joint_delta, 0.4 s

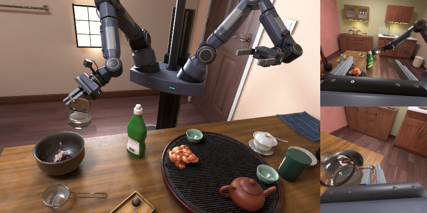R joints -3 51 7 92 63 -55 113, 671 -238 178, 73 -48 -50, -45 -87 19, 11. L joints 93 10 34 104 60 97 50, 354 382 387, 61 -79 -7, -79 -61 -1, 110. Torso joints 516. Camera 1202 247 585, -83 -20 -51, -29 95 10

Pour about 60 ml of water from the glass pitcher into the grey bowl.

R486450548687408469696489 L500500500500500499500500
